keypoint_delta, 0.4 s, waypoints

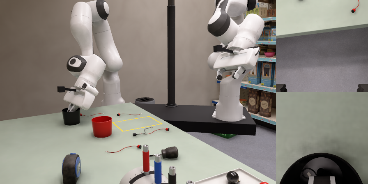R -314 318 1100, -47 80 -38, -63 0 78, 0. L 345 159 982, -51 78 -37, -36 19 91, 80. Camera 1223, -1 21 98, 100 3 0

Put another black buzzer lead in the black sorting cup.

R500500500508500490492500510 L500500500
